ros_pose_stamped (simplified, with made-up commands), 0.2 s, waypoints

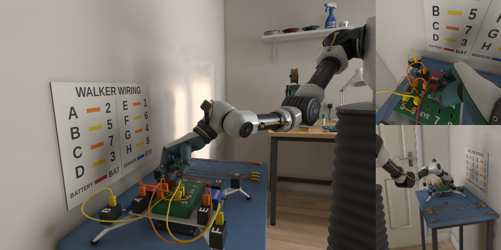R 727 -300 97, 48 30 -83, 56 -83 2, 2, tips 17 35 124, 16 59 126, 7 45 62, -10 43 56, -22 42 51. Base. Camera 1012 151 324, -60 -78 -16, -79 61 -4
pose: {position: {x: 0.7268, y: -0.2996, z: 0.0968}, orientation: {x: -0.913, y: -0.282, z: -0.285, w: 0.078}}
gripper: {position: 0.0015}
thumb: {thumb_x: 0.0168, thumb_y: 0.0354, thumb_z: 0.1243}
index: {index_x: 0.0163, index_y: 0.0592, index_z: 0.1255}
middle: {middle_x: 0.0065, middle_y: 0.0448, middle_z: 0.0624}
ring: {ring_x: -0.0099, ring_y: 0.0426, ring_z: 0.0563}
little: {little_x: -0.0222, little_y: 0.0417, little_z: 0.0506}
base: {forward: 0.0000, left: 0.0000, turn_left: 0.000}

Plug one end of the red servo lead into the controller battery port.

pose: {position: {x: 0.7263, y: -0.2996, z: 0.1003}, orientation: {x: -0.913, y: -0.282, z: -0.283, w: 0.079}}
gripper: {position: 0.0070}
thumb: {thumb_x: 0.0168, thumb_y: 0.0314, thumb_z: 0.1243}
index: {index_x: 0.0153, index_y: 0.0642, index_z: 0.1256}
middle: {middle_x: 0.0065, middle_y: 0.0448, middle_z: 0.0623}
ring: {ring_x: -0.0099, ring_y: 0.0427, ring_z: 0.0562}
little: {little_x: -0.0219, little_y: 0.0417, little_z: 0.0505}
base: {forward: 0.0001, left: -0.0001, turn_left: 0.000}
